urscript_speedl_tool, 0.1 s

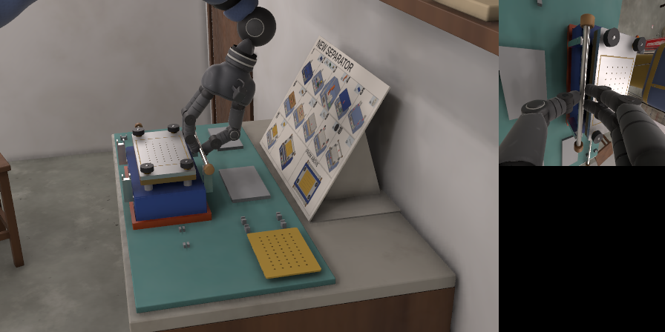R -110 532 1312, -45 89 -10, -87 -46 -20, 3, tips 0 -13 176, 15 13 177, -15 13 177. Base. Camera 650, -1 41 91, 100 2 0

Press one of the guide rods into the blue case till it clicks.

speedl(in_tool([0.001, -0.005, 0.008, 0.00, 0.00, 0.00]), a=5)
rq_move(255)
set_thumb([0.000, 0.000, 0.000])
set_index([0.000, 0.000, 0.000])
set_middle([0.000, 0.000, 0.000])
set_base([0.000, 0.000, 0.00])
